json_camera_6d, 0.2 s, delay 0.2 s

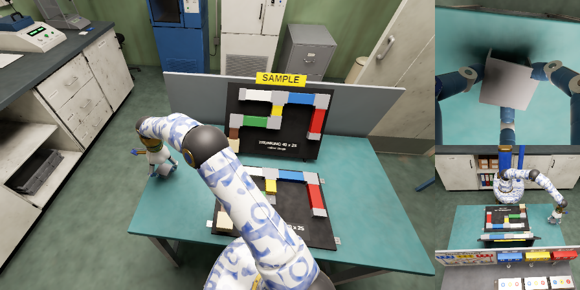R -230 104 836, 1 65 76, 52 -65 55, 51, tips 0 -34 146, 30 17 146, -29 17 146. Base. Camera 1598, 0 -65 -76
{"arm": {"position": [-0.230, 0.104, 0.836], "rotation": [-0.852, -0.394, 0.344, 0.524, -0.650, 0.550], "gripper": 0.051, "thumb": [0.000, -0.034, 0.146], "index": [0.030, 0.017, 0.146], "middle": [-0.029, 0.017, 0.146]}, "base": [0.000, 0.000, 0.000]}

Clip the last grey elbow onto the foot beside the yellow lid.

{"arm": {"position": [-0.178, 0.084, 0.790], "rotation": [-0.863, -0.378, 0.336, 0.505, -0.663, 0.553], "gripper": 0.036, "thumb": [0.000, -0.014, 0.138], "index": [0.003, 0.001, 0.133], "middle": [-0.003, 0.002, 0.134]}, "base": [0.000, 0.000, 0.000]}
